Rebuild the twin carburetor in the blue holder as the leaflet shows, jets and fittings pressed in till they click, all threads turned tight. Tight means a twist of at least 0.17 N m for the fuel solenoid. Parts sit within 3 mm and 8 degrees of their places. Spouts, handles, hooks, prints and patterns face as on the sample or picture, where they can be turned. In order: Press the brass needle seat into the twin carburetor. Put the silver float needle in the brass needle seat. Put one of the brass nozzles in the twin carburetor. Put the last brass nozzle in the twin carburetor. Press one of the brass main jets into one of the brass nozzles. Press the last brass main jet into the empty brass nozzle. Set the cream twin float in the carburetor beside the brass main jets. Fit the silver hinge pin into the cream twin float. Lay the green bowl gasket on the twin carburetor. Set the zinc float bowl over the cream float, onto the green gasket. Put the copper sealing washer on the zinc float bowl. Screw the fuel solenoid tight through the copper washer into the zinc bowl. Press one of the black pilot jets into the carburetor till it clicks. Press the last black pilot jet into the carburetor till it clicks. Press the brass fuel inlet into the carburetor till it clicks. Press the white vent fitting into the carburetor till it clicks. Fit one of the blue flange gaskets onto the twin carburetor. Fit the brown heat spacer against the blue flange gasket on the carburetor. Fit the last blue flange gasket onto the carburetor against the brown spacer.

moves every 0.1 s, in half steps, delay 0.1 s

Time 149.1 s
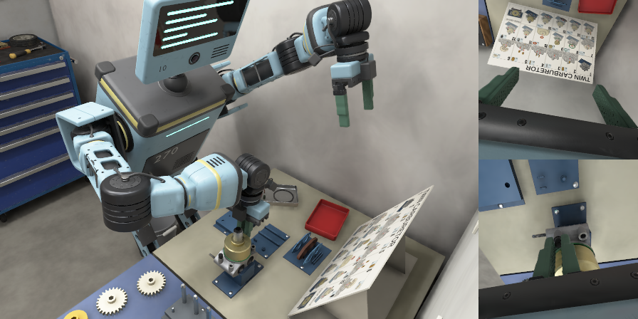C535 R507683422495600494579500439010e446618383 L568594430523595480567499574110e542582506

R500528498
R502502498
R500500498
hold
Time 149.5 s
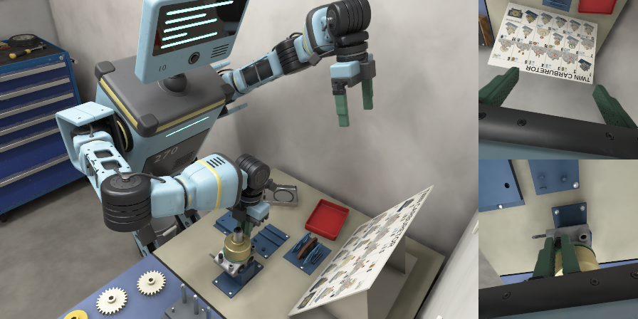C535 R507684422494600494579501439010e446619383 L568594430523595480567499574110e542582506

hold
hold
hold
R500498498
R500496498500500500510
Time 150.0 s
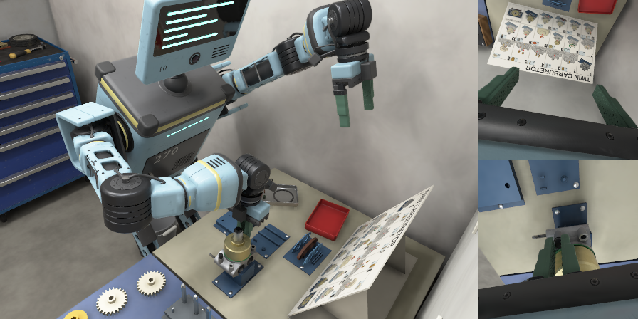C535 R507684422494600494579501439010e446619383 L568594430523595480567499574110e542582506

R500496498500500500508
hold
hold
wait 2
R500478500
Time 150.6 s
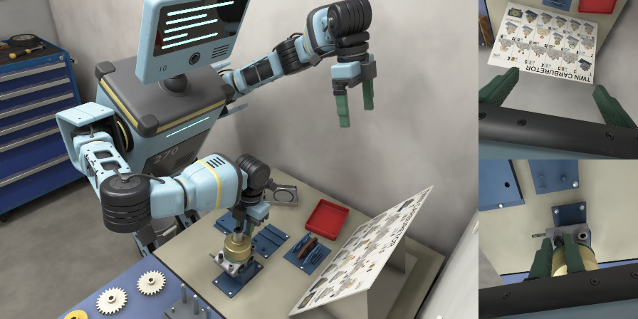C535 R507683422494600494579501439018e446618383 L568594430523595480567499574110e542582506

R500456504
R503456522500502500500
R506472546500504500500
R514506571500504500500
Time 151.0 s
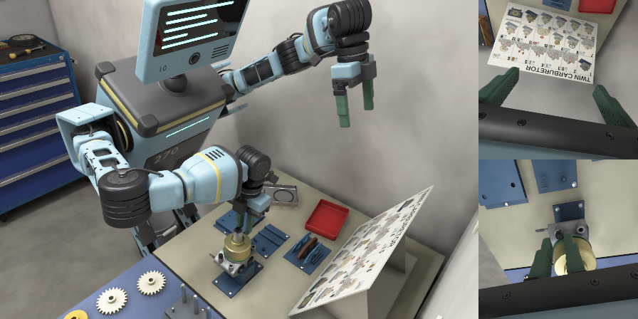C535 R507676425495600494578501438018e448614385 L568594429523595480567499574110e542582506

R519536591500504500500
R519552599500506500500
R519550601500506498500e565520555
R517550595500506498500e561518559
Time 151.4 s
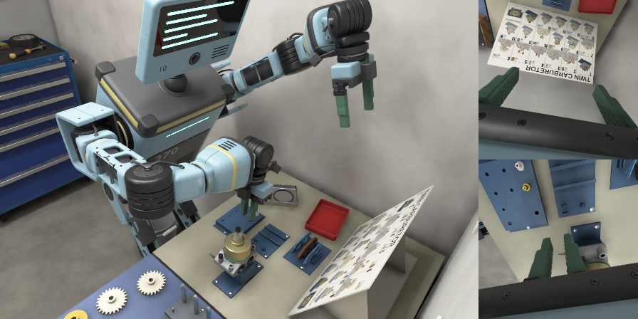C535 R510682441494600494576501435018e458617392 L568594430523595480567499574110e542582506

R516548585
R511546556500502500500
R503542526500502500500
R502524506
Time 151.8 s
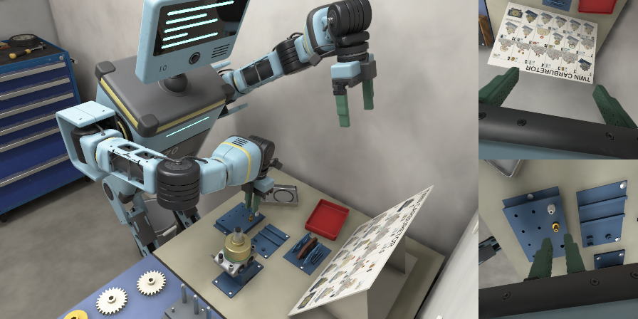C535 R513693459494600494574500433018e469623404 L568594430523595480567499574110e542582506

hold
R500500500
hold
R500502500
R500512498
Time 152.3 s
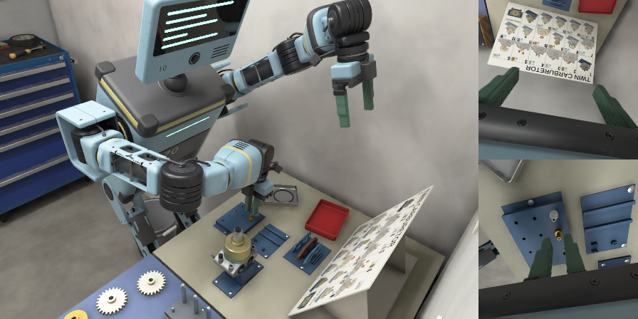C535 R514695460495600494574500433018e470624404 L568594430523595480567499574110e542582506

R502524498
R502528500
R500526502
R500516500
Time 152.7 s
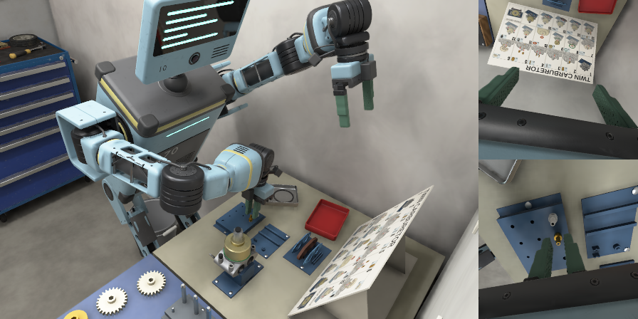C535 R514700460494600494574500433018e470627404 L568594430523595480567499574110e542582506

hold
hold
R500500500500500500482
hold
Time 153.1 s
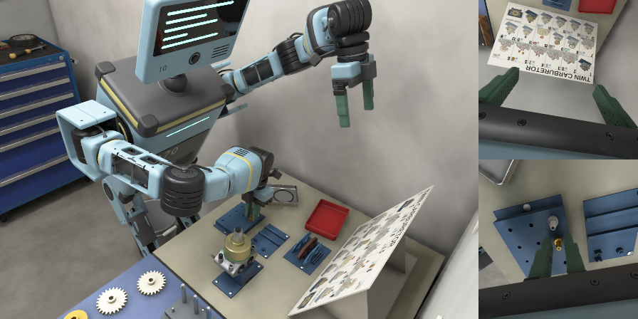C535 R514701460495600494574500433018e470628404 L568594430523595480567499574110e542582506

hold
hold
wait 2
R500480500
R500460494500502500500
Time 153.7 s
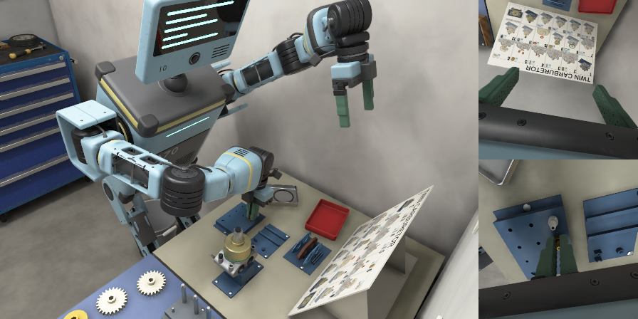C535 R514701460495600494574500433006e470628404 L568594430523595480567499574110e542582506

R501448472500508500500
R499446448500512502500
R498446428502518502500
R498446418502522500500
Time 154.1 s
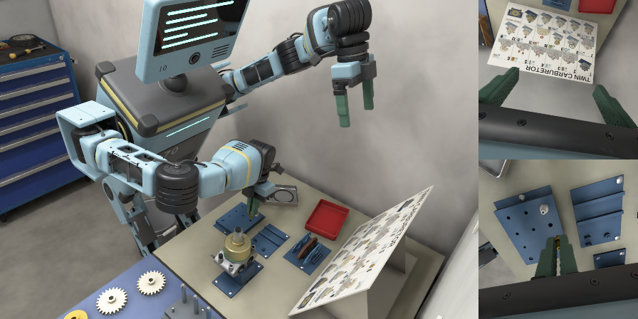C535 R514691454494600495571500429006e467622400 L568594430523595480567499574110e542582506

R500446414500524500500
R500446412500522500500
R500448414500522500500
R500450414500524500500
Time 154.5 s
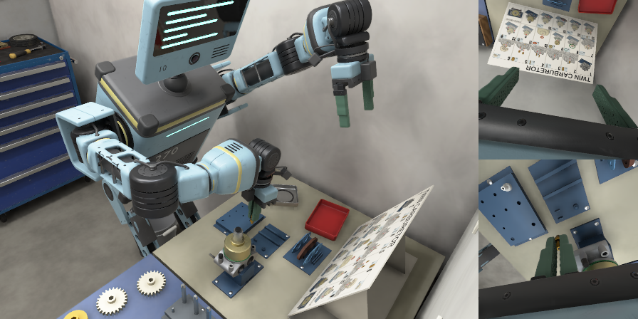C535 R514678433493600497556501417006e454616389 L568594430523595480567499574110e542582506

R500456418500522500500
R500468428500518500500
R502502454500512500500e481496489
R501534478500506500500
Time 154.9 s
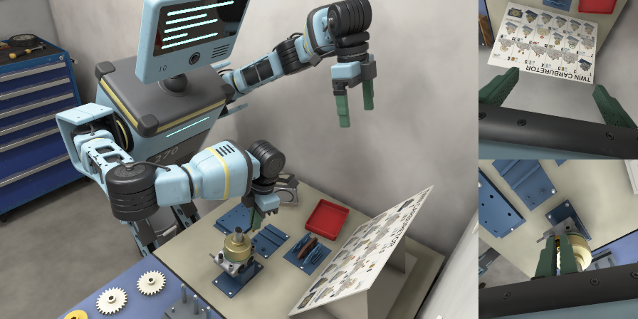C535 R514671417493600498543501410006e448613385 L568594429523595480567499574110e542582506

R500546492
R500540498
R500522502
hold
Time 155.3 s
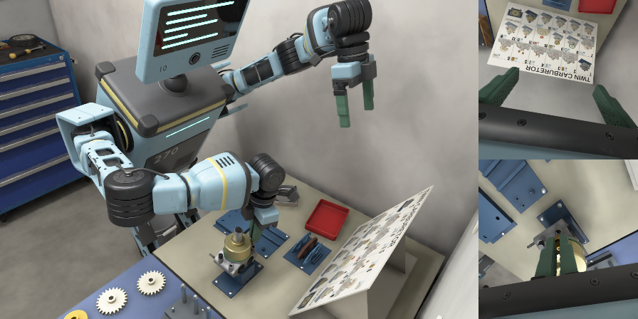C535 R514679415493600498542502409006e448617384 L568594430523595480567499574110e542582506

hold
R500500500
R500502500
R500504498498502502500
R500508498
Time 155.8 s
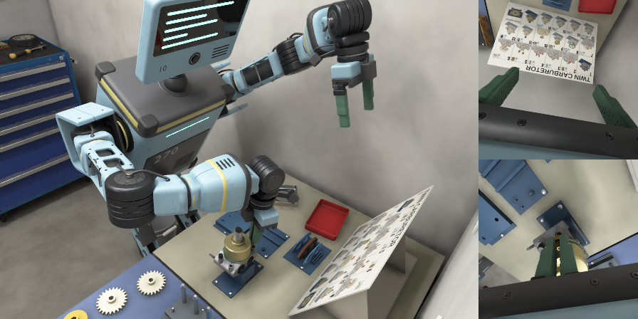C535 R514679415493600498542501409006e448617384 L568594430523595480567499574110e542582506

R500510500
R500512500
R500512500
R500512500
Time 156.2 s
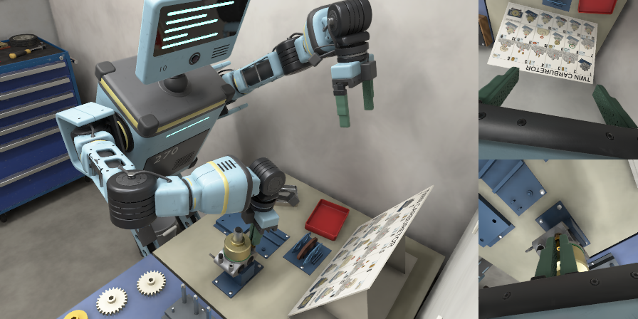C535 R514682415492600498541501409006e448618385 L568594430523595480567499574110e542582506

R500508500
R500500500
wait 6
R500504500
R500508500
R500512500
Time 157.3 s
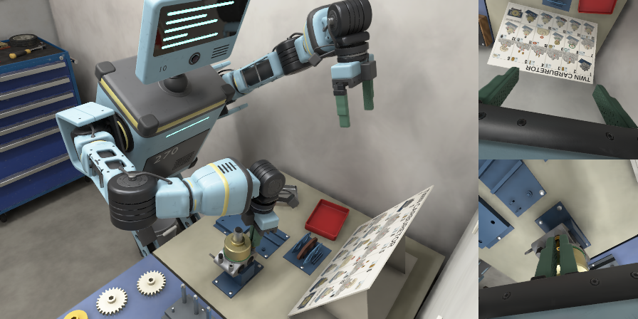C535 R514683415492600498541501409006e449618385 L568594430523595480567499574110e542582506

R500518500
R500522500
R498528500
R498532498
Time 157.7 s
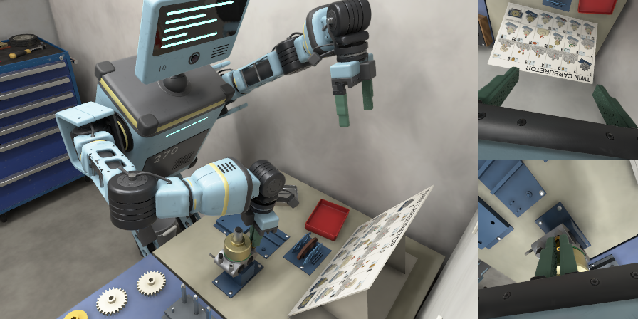C535 R514683415492600497541501409007e449619385 L568594430523595480567499574110e542582506

R498534498
R498536500
R498542500
R498544500
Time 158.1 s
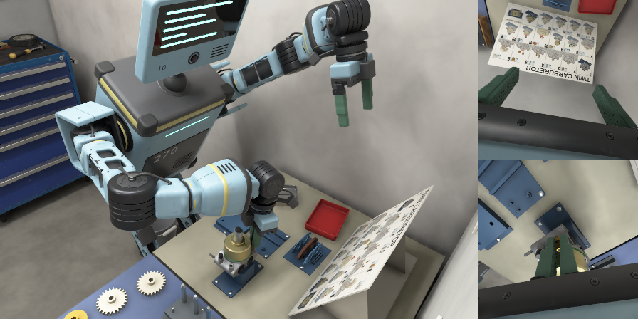C535 R514683415493600497541500409007e449619385 L568594430523595480567499574110e542582506

R502502498500500500500
R500502498
hold
R500502498500500500500 L498498500
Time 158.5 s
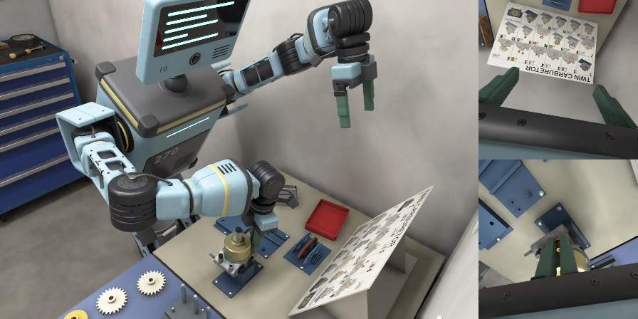C535 R514683415493600497541500409007e448619384 L568594430523595480567499574110e542582506

hold
hold
R498502500
R498500500500500502510
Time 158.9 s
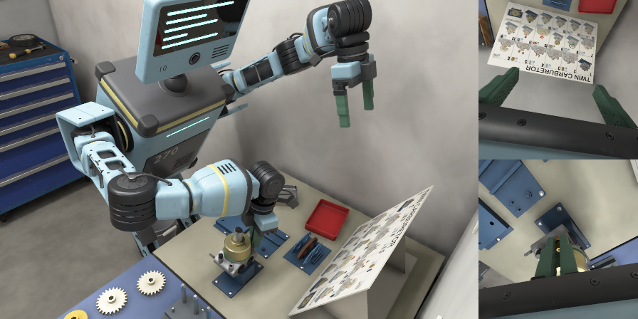C535 R514683415493600497541500409007e448619384 L568594430523595480567499574110e542582506

hold
hold
hold
hold
hold
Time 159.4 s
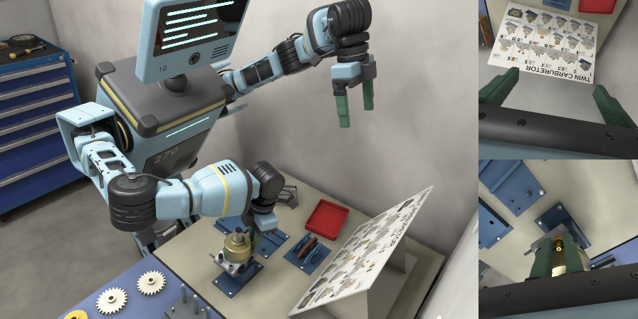C535 R514683415492600497541501409017e449619385 L568594429523595480567499574110e542582506

R500480502
R502462506500502500500
R506466532500516498500
R507486562500532500503
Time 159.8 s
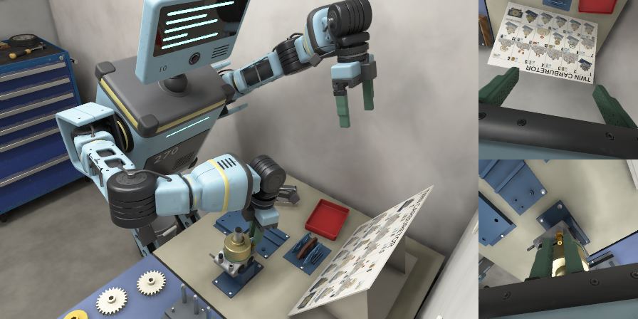C535 R514678418492600498536501407017e449616386 L568594429523595480567499574110e542582506

R508510584500544500500
R511526594500550500500
R511534600500550500500
R511534600500552500500
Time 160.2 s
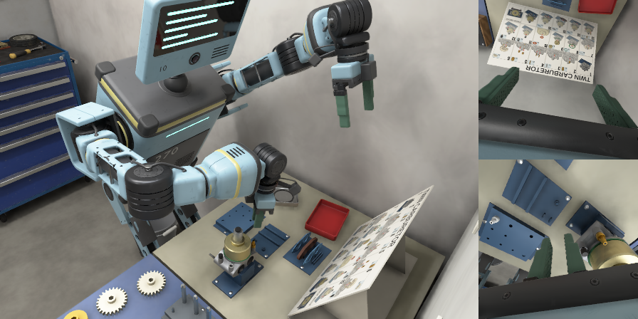C535 R516681435491600500507501400020e456617390 L568594429523595480567499574110e542582506

R511534600500552500500e548510548
R511534598500552498500e547510550
R509534590500548498500e540514546
R508534578500540500500e534518542
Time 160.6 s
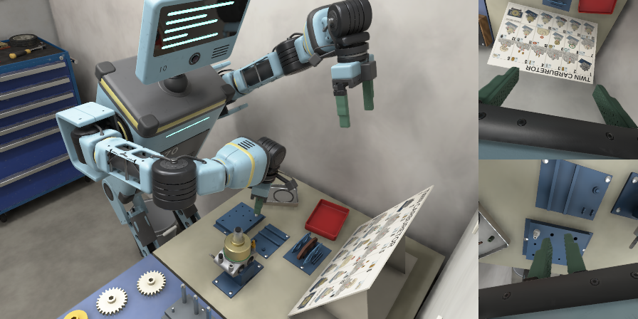C535 R518688456492600503470500405020e467619401 L568594429523595480567499574110e542582506

R507534550502526500500e524516531
R503534522502512500500
R500524504
hold
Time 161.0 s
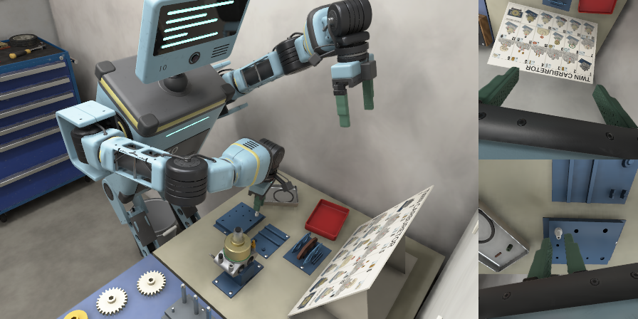C535 R519695465492600505454501411020e472623407 L568594430523595480567499574110e542582506

hold
hold
R502510500498500500500
R502522498
R500526500
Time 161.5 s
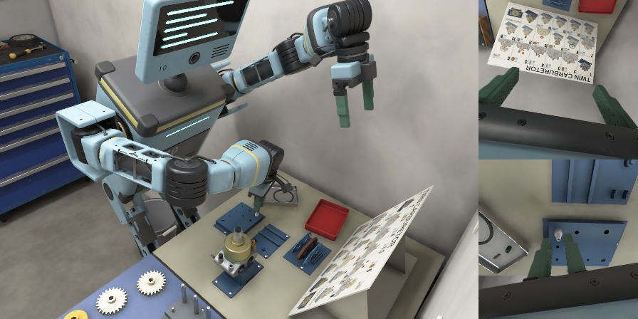C535 R519696465492600505454500411020e472624408 L568594429523595480567499574110e542582506

R500522500
R500514500
hold
hold
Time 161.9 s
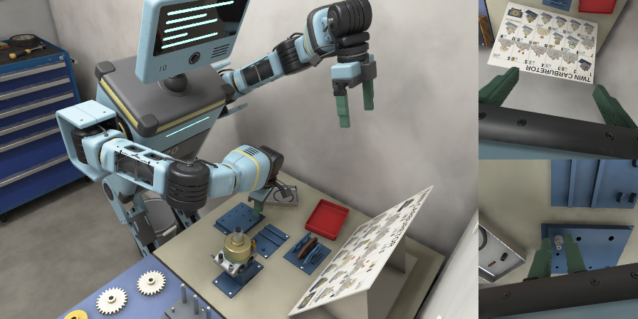C535 R519701465492600504454500411020e473627408 L568594429523595480567499574110e542582506

R500500500500500500480
hold
hold
hold
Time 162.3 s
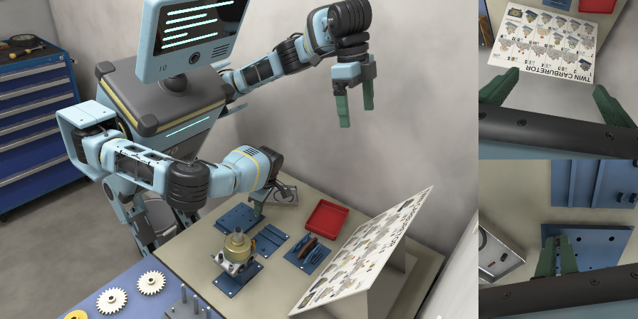C535 R519701465492600504454500411007e473627408 L568594429523595480567499574110e542582506

hold
hold
R498478498500502500500
R492456494500504500500
R471446477500514500500
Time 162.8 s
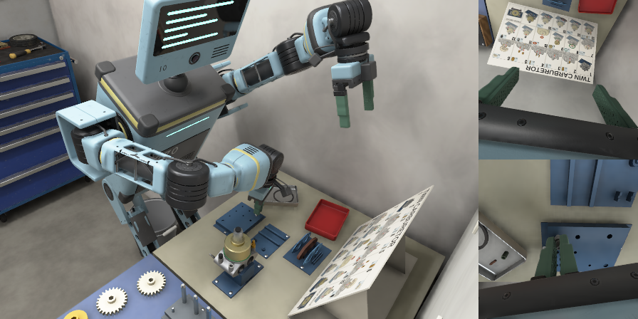C535 R519696464492600504453500412007e472624407 L568594429523595480567499574110e542582506

R448448459500526500500
R435448443502534500500
R433450433502536500500
R438452429500538502500
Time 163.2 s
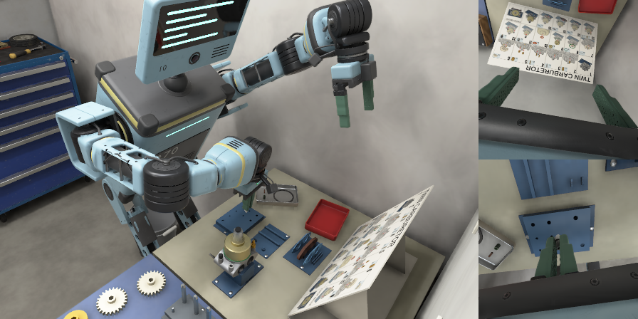C535 R508687455494600506437501422007e463618397 L568594429523595480567499574110e542582506

R446452429500540502500
R458452426500540502500e419464452
R466452422500538502500e422468460
R474452419500538502500
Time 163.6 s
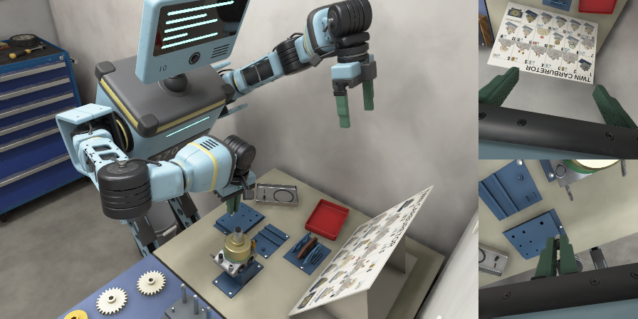C535 R496675437495600508415500447007e441609382 L568594429523595480567499574110e542582506

R482452417500538500500
R492450412500538500500
R499452408500538502500
R509464405500540500500
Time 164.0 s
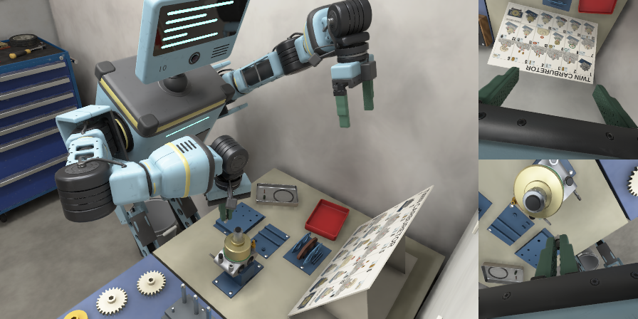C535 R494666421497600509405500469007e430607378 L568594429523595480567499574110e542582506

R515484407500538500500
R518516417498532500500
R519544433498526500500
R514558459498516500500
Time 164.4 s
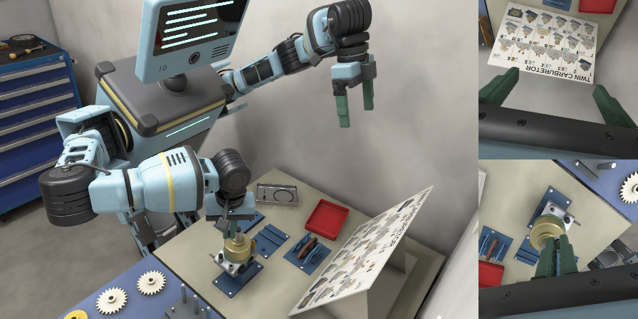C535 R498667400499600510400499497007e424609375 L568594429523595480567499574110e542582506

R507558482e502520496
R502554496e506518498
R500544502500500500500e504516498
R500526502
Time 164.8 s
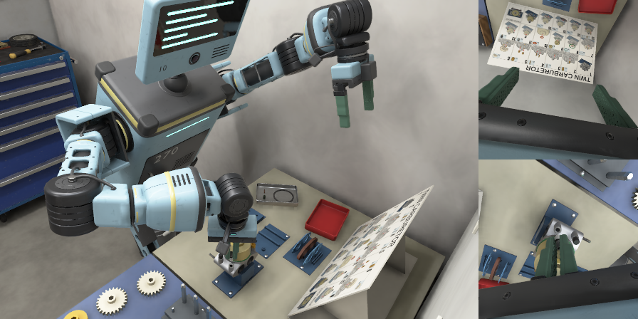C535 R498678398499600509400499500007e425614375 L568594429523595480567499574110e542582506

R500508500
hold
hold
R500500500
R500504500
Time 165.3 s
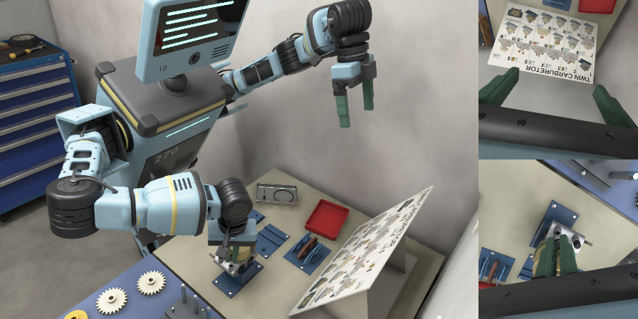C535 R498679398499600509400499500007e425614374 L568594429523595480567499574110e542582506

R500508498502500498500
R500510498
R500512500
R500512502
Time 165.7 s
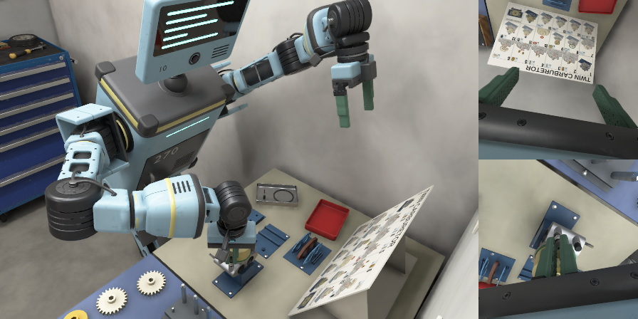C535 R498681398500599510400500500007e424615374 L568594429523595480567499574110e542582506

R500512502
R500508500
hold
R500500500
hold
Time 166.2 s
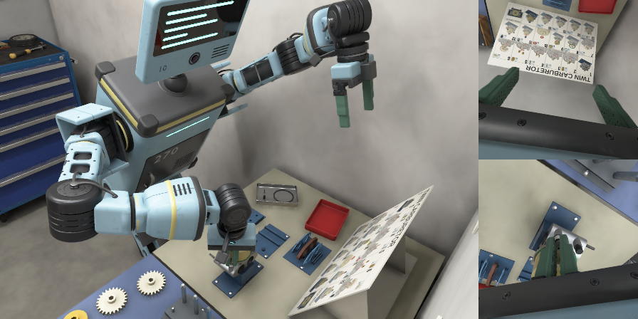C535 R498682398500600510400500500007e424616374 L568594429523595480567499574110e542582506

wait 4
R500502502
R500508502
R500512502
R498516500
R498522500
R500526502
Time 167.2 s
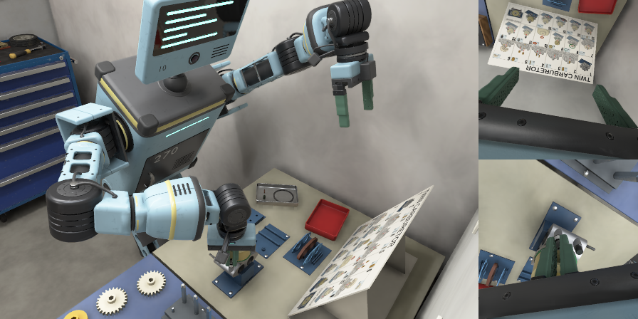C535 R499683398501600510400501500007e424616374 L568594430523595480567499574110e542582506

R498530502
R498534502
R498536502
R498540502
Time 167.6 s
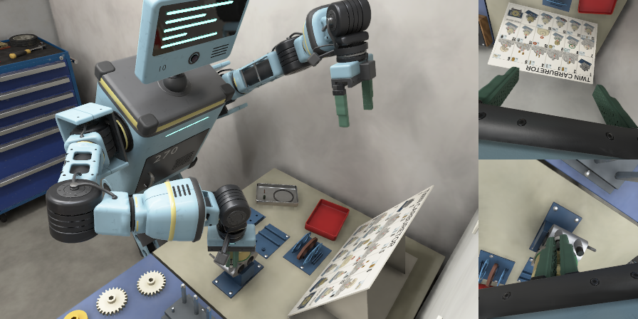C535 R499683398501600510400501500007e424617374 L568594430523595480567499574110e542582506

R498542502
hold
R500502500
hold
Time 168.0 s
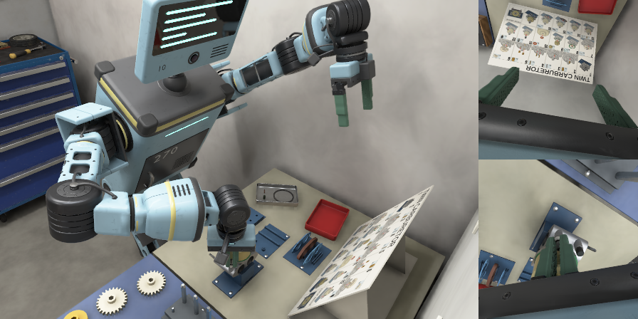C535 R499683398501600510400501500007e424617374 L568594430523595480567499574110e542582506

L502500498
hold
hold
hold
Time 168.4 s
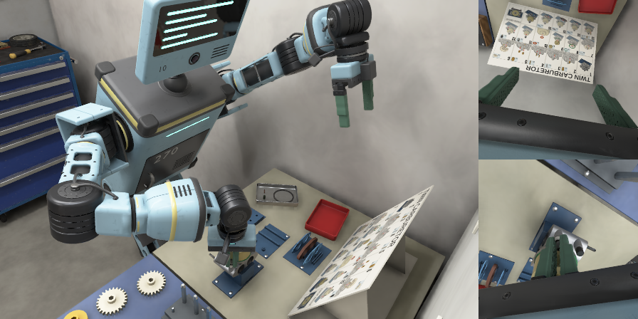C535 R499683398500600510400500500007e425617374 L568594430523595480567499574110e542582506

R498500502
R498500502500500500510
R498500502500500502509
hold
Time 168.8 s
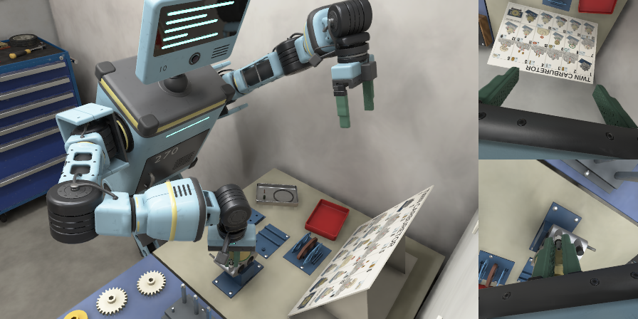C535 R498683398500600510400500500017e424617374 L568594429523595480567499574110e542582506

hold
hold
hold
R500478500
R502456500
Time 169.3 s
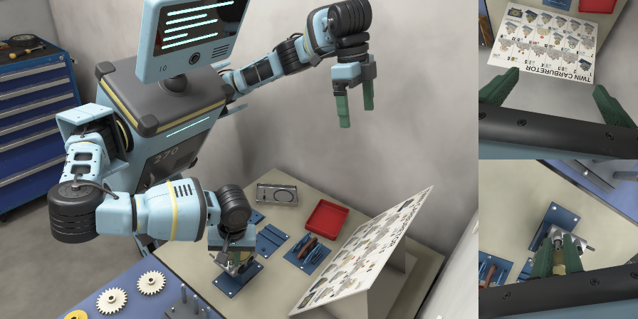C535 R498683398499600510400499500016e425617374 L568594429523595480567499574110e542582506

R504440502502492498500
R506440506502482500540
R517454513500460500540
R527472523502438500540
